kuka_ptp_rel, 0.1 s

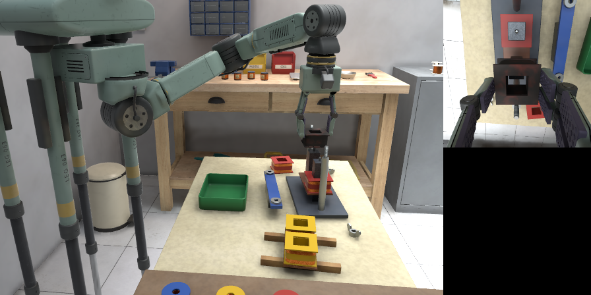R joints -64 111 75 93 67 103 30, 706 111 170, -1 0 -100, -91 -41 0, 55. Torso joints 585. Base. Camera 886 -757 429, -42 84 -33, 90 44 -1

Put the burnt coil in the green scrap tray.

PTP_REL {A1 -0.52, A2 0.33, A3 -0.89, A4 1.21, A5 -0.81, A6 0.24, A7 -0.83}
GRIP(49.7)
